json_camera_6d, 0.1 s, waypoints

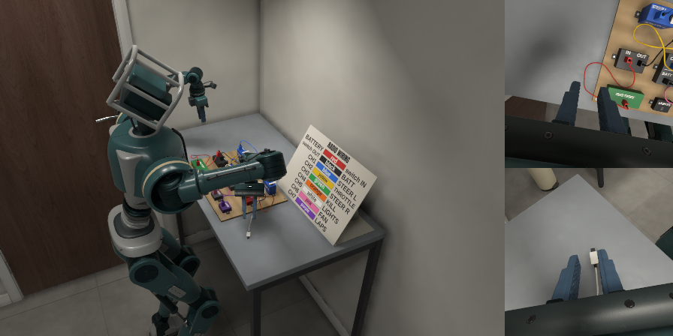R -11 178 1553, -1 98 -18, -100 -1 2, 25. L -231 -231 1925, 8 80 60, 43 51 -74, 25. Base. Camera 1109, -1 -82 -57
{"right": {"position": [-0.011, 0.178, 1.553], "rotation": [-0.019, -0.176, -0.984, -1.000, -0.010, 0.021], "gripper": 0.025}, "left": {"position": [-0.231, -0.231, 1.925], "rotation": [0.897, -0.319, 0.306, 0.435, 0.512, -0.741], "gripper": 0.025}, "base": [0.000, 0.000, 0.000]}

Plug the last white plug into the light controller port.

{"right": {"position": [-0.011, 0.182, 1.554], "rotation": [-0.020, -0.174, -0.984, -1.000, -0.011, 0.022], "gripper": 0.025}, "left": {"position": [-0.230, -0.232, 1.924], "rotation": [0.897, -0.319, 0.306, 0.435, 0.512, -0.741], "gripper": 0.025}, "base": [0.000, 0.000, 0.000]}
